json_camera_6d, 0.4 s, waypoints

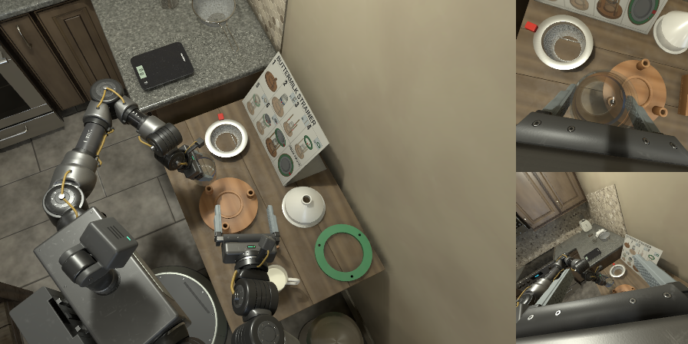R -31 90 987, -12 -76 63, 98 2 22, 110. L -195 -18 1563, 41 16 90, 42 84 -34, 88. Base. Camera 1592, 3 -39 -92
{"right": {"position": [-0.031, 0.090, 0.987], "rotation": [0.181, -0.644, -0.743, 0.976, 0.023, 0.217], "gripper": 0.110}, "left": {"position": [-0.195, -0.018, 1.563], "rotation": [0.808, -0.516, -0.283, 0.418, 0.842, -0.340], "gripper": 0.088}, "base": [0.000, 0.000, 0.000]}

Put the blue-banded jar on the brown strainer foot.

{"right": {"position": [-0.032, 0.091, 0.986], "rotation": [0.181, -0.644, -0.744, 0.976, 0.023, 0.218], "gripper": 0.110}, "left": {"position": [-0.129, 0.050, 1.538], "rotation": [0.827, -0.482, -0.290, 0.377, 0.857, -0.351], "gripper": 0.078}, "base": [0.000, 0.000, 0.000]}
